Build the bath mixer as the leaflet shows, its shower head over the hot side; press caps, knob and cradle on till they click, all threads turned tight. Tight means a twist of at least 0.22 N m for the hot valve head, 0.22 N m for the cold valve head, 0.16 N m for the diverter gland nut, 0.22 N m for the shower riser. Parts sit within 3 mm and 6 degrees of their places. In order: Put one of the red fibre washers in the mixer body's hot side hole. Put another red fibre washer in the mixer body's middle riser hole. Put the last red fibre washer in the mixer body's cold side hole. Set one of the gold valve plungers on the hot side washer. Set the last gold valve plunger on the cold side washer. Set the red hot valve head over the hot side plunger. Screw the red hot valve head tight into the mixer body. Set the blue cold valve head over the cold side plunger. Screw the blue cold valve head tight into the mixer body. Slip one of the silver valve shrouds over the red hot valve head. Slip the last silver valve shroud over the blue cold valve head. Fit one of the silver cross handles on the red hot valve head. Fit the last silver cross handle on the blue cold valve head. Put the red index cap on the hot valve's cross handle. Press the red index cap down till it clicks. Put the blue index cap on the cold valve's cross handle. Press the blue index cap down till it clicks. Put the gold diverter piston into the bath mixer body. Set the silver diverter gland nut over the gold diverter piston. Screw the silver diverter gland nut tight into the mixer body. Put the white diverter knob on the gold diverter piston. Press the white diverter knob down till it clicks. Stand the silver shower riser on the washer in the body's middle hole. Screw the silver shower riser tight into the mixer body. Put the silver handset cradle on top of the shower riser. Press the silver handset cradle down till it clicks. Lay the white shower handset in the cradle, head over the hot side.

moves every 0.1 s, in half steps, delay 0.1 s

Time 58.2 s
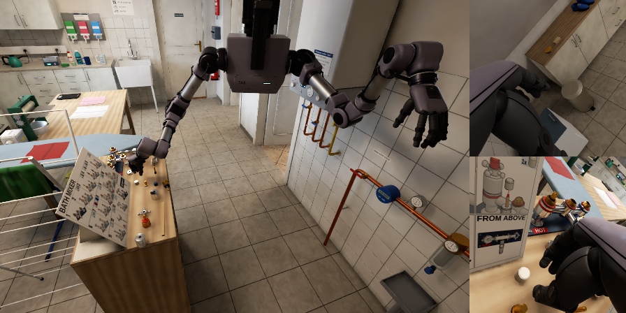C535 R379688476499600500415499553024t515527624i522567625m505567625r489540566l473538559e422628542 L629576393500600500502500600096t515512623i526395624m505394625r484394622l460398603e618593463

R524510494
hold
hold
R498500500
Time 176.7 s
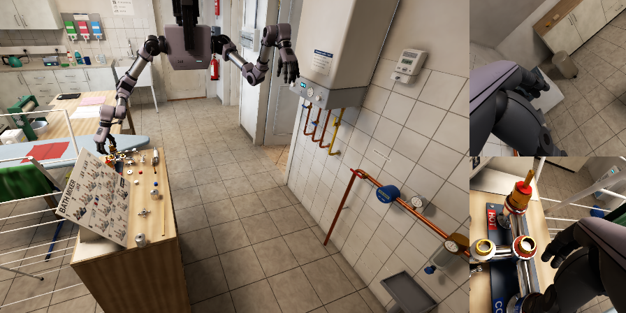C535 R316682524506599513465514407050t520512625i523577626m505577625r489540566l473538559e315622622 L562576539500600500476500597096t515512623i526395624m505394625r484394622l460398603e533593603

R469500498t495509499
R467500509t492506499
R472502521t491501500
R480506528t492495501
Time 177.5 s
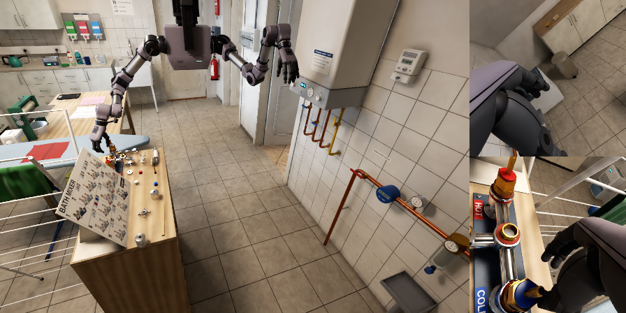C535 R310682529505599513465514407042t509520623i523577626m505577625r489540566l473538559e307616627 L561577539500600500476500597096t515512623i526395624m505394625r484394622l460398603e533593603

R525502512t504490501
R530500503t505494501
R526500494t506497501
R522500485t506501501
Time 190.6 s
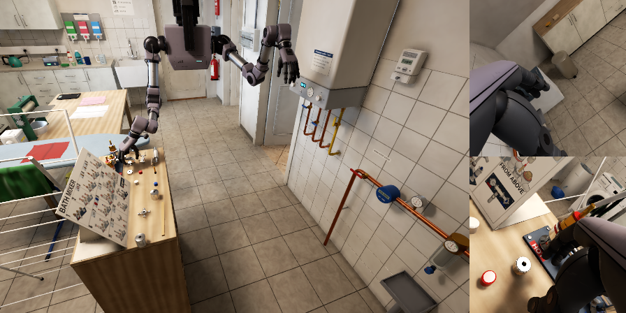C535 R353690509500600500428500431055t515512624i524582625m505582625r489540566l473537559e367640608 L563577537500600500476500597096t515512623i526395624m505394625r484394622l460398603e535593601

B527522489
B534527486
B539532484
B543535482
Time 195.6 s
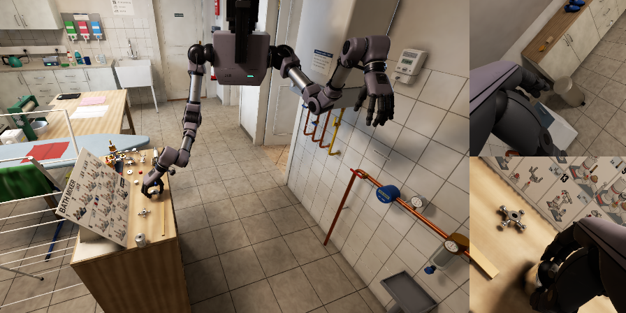C535 R402701453500600500412500452039t515519625i523573626m505573626r489540566l473537559e441640545 L611576425500600500502500600096t515512623i526395624m505394625r484394622l460398603e600593495

Rt500504499i500498499m500498499
Rt501511498i500496499m500496498r500501498l500500498
R500498500t501515498r500500497
R498478500t501511498l500500497
R495456503500502502500i500494499m500495499r500500497
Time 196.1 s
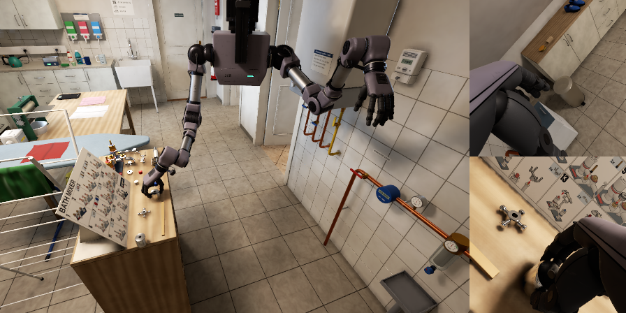C535 R402701453501600500412500452037t515520624i523572625m505573625r489540563l473537557e441640545 L611576425500600500502500600096t515512623i526395624m505394625r484394622l460398603e600593495

R476440513500510502500m500494499r500500497l500500498
R455434524500520500500t501511499l500500498
R429432536500528500500t501513498i499493499m500493499r500500497l500500498
R415436542500534500500t501514497i499492498m500493498l500501498
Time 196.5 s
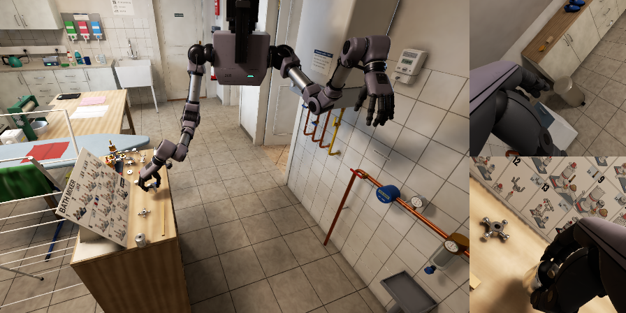C535 R397690456500600499409500458037t515520624i523572625m505572625r489540560l473537555e437640547 L611576425500600500502500600096t515512623i526395624m505394625r484394622l460398603e600593495

R412442548502538499500r500501497l500501498
R410442547502538499500t501514497l500501498
R407442549502540500500l500501498
R405448550502540500500i500493499r500501499
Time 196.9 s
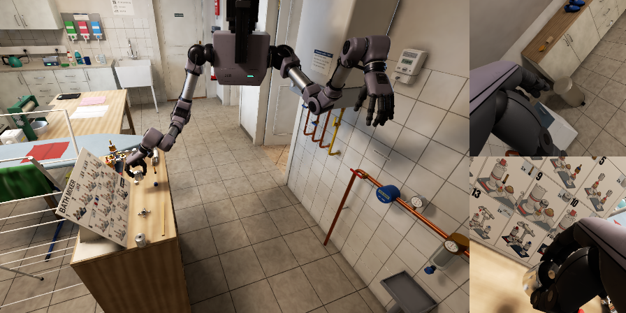C535 R379677465501600500401501483037t515520624i523571625m505572625r488541557l473538553e421636550 L611576425500600500502500600096t515512623i526395624m505394625r484394622l460398603e600593495

R403452550500540500500
R403458550500540500500
R400462553502542500500r500501499l500501499
R402466553502542500500
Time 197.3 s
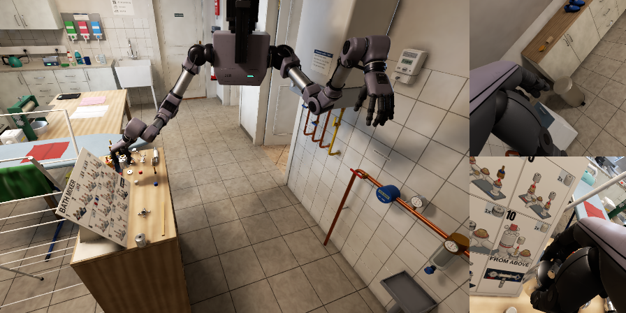C535 R356666477501600499401501516037t515520624i523572625m505572625r488542556l472539551e399625554 L611576425500600500502500600096t515512623i526395624m505394625r484394622l460398603e600593495

R399470555500542502500
R405474550500540502500
R422478540502534500500
R443482529502524500500
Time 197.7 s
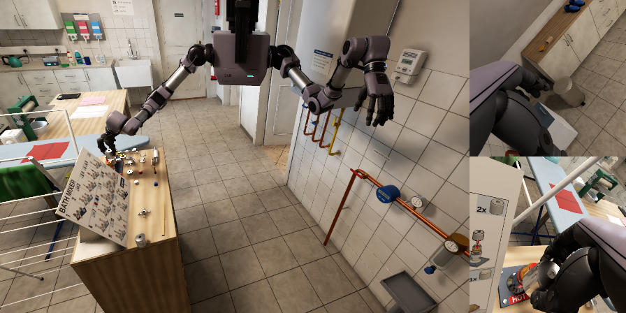C535 R338661487500600499409500541037t515520624i523572625m505572625r488543556l472540551e389616555 L611576425500600500502500600096t515512623i526395624m505394625r484394622l460398603e600593495

R473492516500512500500
hold
R500500500
hold
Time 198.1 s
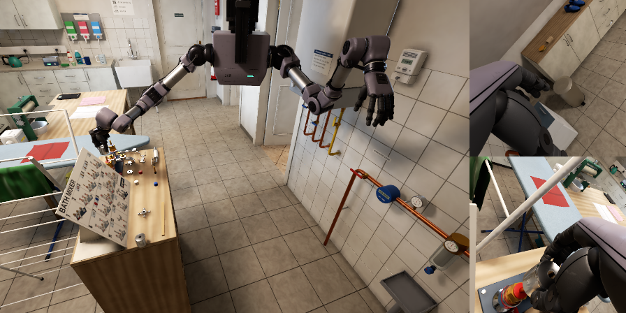C535 R331659491500600499414501552037t515520624i523572625m505572625r488543556l472540551e386612555 L611576425500600500502500600096t515512623i526395624m505394625r484394622l460398603e600593495

hold
hold
R500514500501500502500
R500528500
R502534500
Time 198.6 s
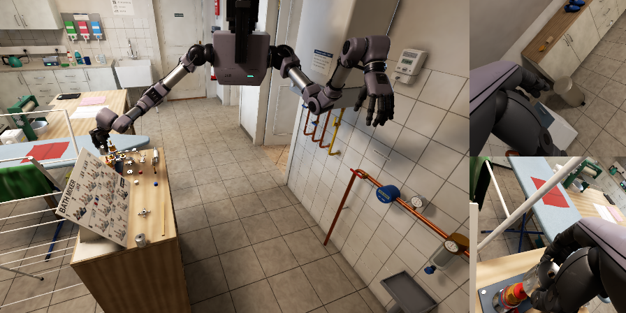C535 R331661491499600500414499551037t515520624i523572625m505572625r488543556l472540551e387614554 L611576425500600500502500600096t515512623i526395624m505394625r484394622l460398603e600593495

R500530500
R498528500
R500526500
R500524500
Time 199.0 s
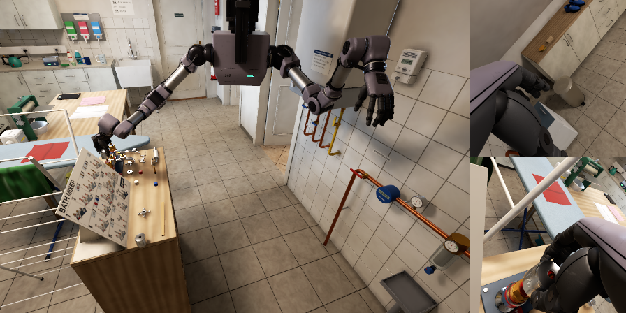C535 R331667491499600500414499551037t515520624i523572625m505572625r488543556l472540551e390616552 L611576425500600500502500600096t515512623i526395624m505394625r484394622l460398603e600593495

R500526500
R500528500
R500526500
R500526500
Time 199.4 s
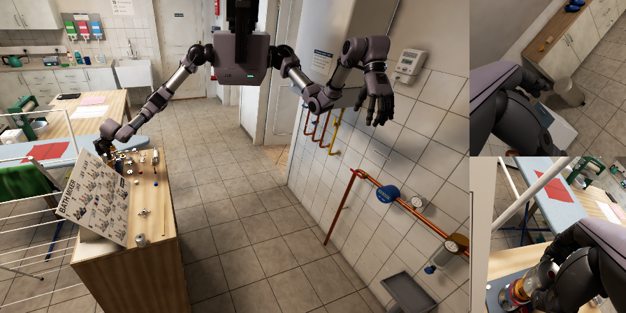C535 R331673491499600500414499551037t515520624i523572625m505572625r488543556l472540551e393619550 L611576425500600500502500600096t515512623i526395624m505394625r484394622l460398603e600593495

R500526500
R500526500
R500526500
R500526500
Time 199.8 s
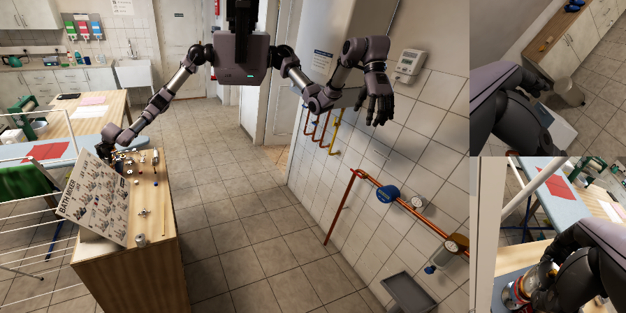C535 R331678491499600500414499551037t515520624i523572625m505572625r488543556l472540551e395620548 L611576425500600500502500600096t515512623i526395624m505394625r484394622l460398603e600593495

R500522500
R500512498
hold
hold
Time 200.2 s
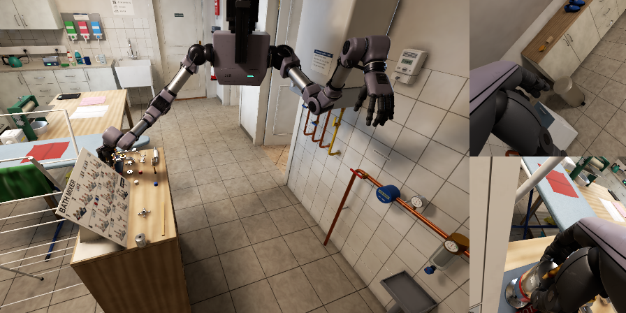C535 R331682491499600500414499551037t515520624i523572625m505572625r488543556l472540551e397621547 L611576425500600500502500600096t515512623i526395624m505394625r484394622l460398603e600593495

R502500500
R500500502
hold
R498500501
R498500500
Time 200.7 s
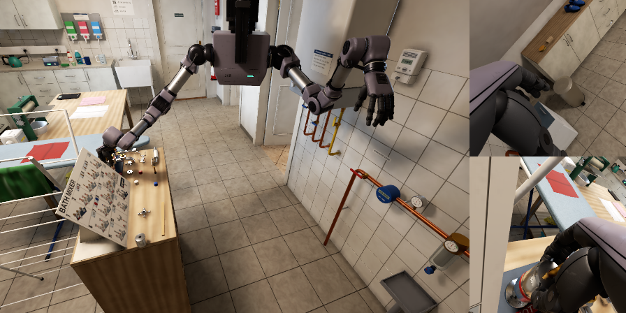C535 R331682491499600500414499551037t515520624i523572625m505572625r488543556l472540551e397621547 L611576425500600500502500600096t515512623i526395624m505394625r484394622l460398603e600593495

hold
R502502499
hold
hold
hold
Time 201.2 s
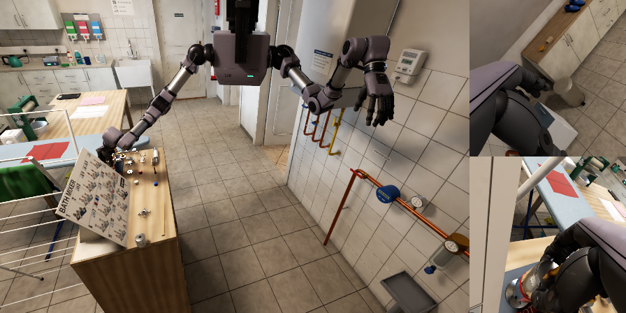C535 R331682491499600500414499551037t515520624i523572625m505572625r488543556l472540551e397621547 L611576425500600500502500600096t515512623i526395624m505394625r484394622l460398603e600593495

R500500500t501507499i500496499m500497499
R500498500t500501500i500500501m500499500
Rt500499500i500501500m500501500
hold
Rt500499500i500501500m500501500
R500496500t500499500i500501500m500501500
R500474500t500495500i501505500m500505500r500500501
R500448500t500493500i501508500m500508500r500498505l500499504
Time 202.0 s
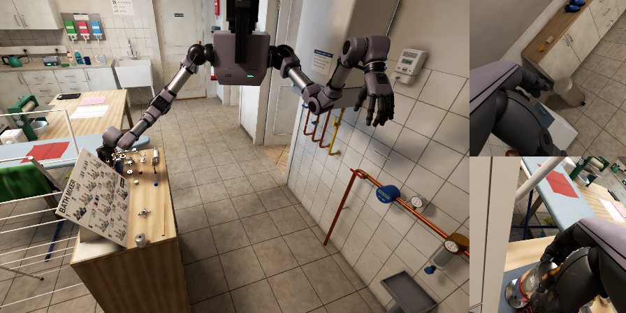C535 R331680491499600500414499551043t514517624i523575626m505575626r488543556l472540551e396621548 L611576425500600500502500600096t515512623i526395624m505394625r484394622l460398603e600593495

R498424500r500499505l501498506
R502416499502498500500t500497500r500499505l501498507
R524430486502490500500r500499506
R552460472500482498500l500500503
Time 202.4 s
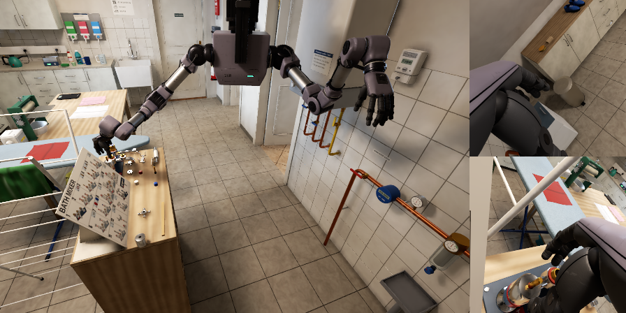C535 R332664490498600501413498549055t514511624i524582626m505582626r489541562l473538558e390616553 L611576425500600500502500600096t515512623i526395624m505394625r484394622l460398603e600593495

R576500460500474498500t501500500r500499504l500500502
R589528450500470498500
R594542447500468498500
R596542448500466500500
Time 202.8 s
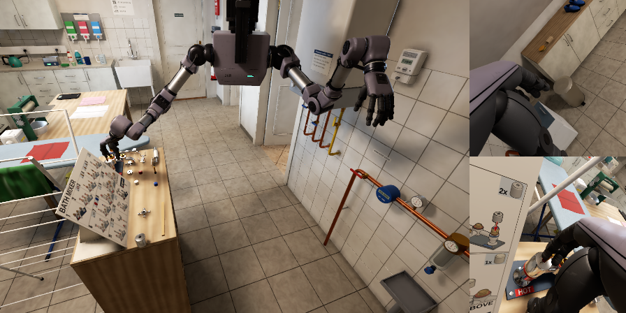C535 R350667481499600501405499530056t515511624i524582626m505582626r489540566l473538559e400624551 L611576425500600500502500600096t515512623i526395624m505394625r484394622l460398603e600593495

R596542446498466500500
R594542447499468498500
R594542447500466498500
R593542449500466500500
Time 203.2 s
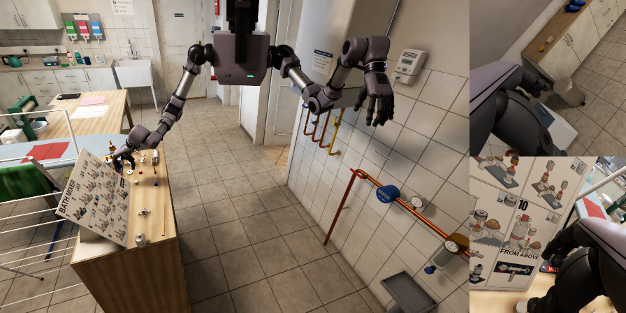C535 R367675471500600501400499509056t515511624i524582626m505582626r489540566l473538559e412632548 L611576425500600500502500600096t515512623i526395624m505394625r484394622l460398603e600593495

R593542449498466500500
R594542447498466500500
R593540449500468500500
R589538450500470498500
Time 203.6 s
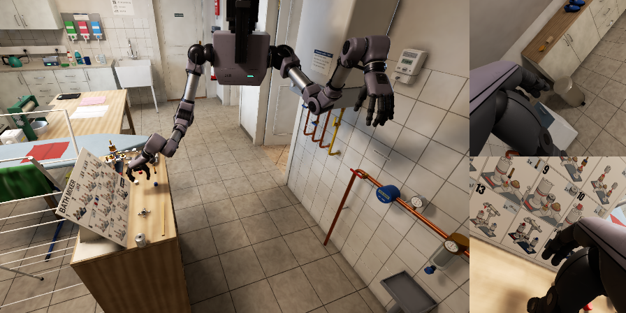C535 R389685459499600501402499481056t515511624i524582626m505582626r489540566l473538559e433638543 L611576425500600500502500600096t515512623i526395624m505394625r484394622l460398603e600593495

R574532459499474498500
R550522474498482500500
R526512486498490500500
R510504494
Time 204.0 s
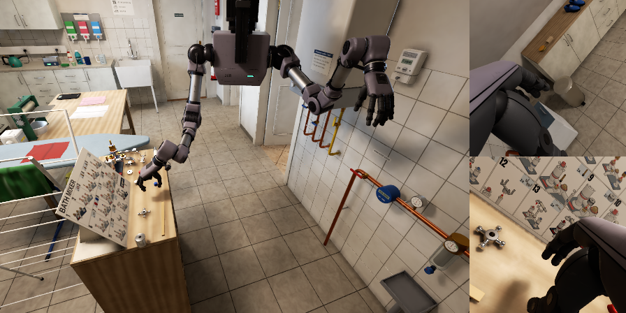C535 R401690452500600500405500468056t515511624i524582626m505582626r489540566l473538559e442639541 L611576425500600500502500600096t515512623i526395624m505394625r484394622l460398603e600593495

hold
hold
hold
hold
B503500500
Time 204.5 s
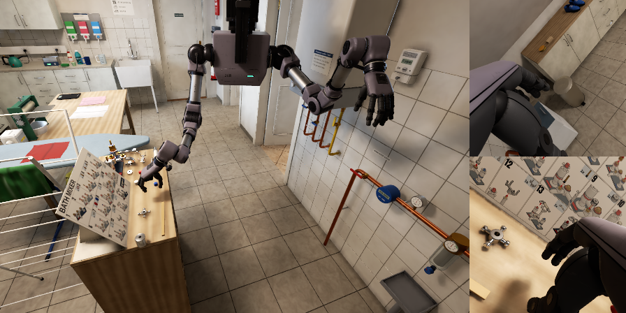C535 R401690452500600500405500468056t515511624i524582626m505582626r489540566l473538559e442639541 L611576425500600500502500600096t515512623i526395624m505394625r484394622l460398603e600593495

B511501500
B524502500
B538504500
B549505499
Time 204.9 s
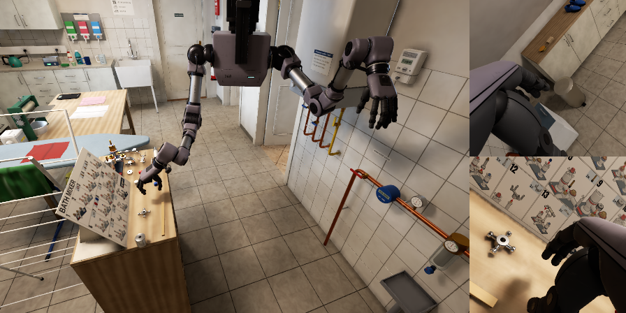C535 R402690444500600500405500468056t515511624i524582626m505582626r489540566l473538559e442639532 L612577417500600500502500600096t515512623i526395624m505394625r484394622l460398603e601593486

B557506499
B562506500
B566506500
B566506499
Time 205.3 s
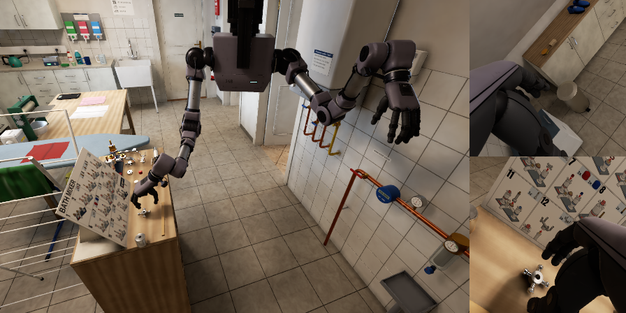C535 R404690422500600500405500468056t515511624i524582626m505582626r489540566l473538559e444639514 L614577395500600500502500600096t515512623i526395624m505394625r484394622l460398603e602593468

B561506499
B556505500
B548504500
B537503500
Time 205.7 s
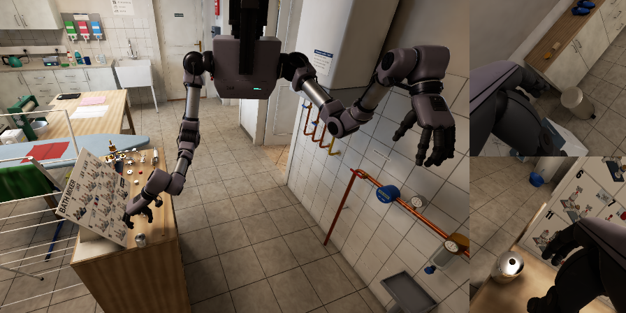C535 R405689393500600500405500468056t515511624i524582626m505582626r489540566l473538559e446639483 L615576366500600500502500600096t515512623i526395624m505394625r484394622l460398603e605593436

B524503500
B511502500
hold
hold
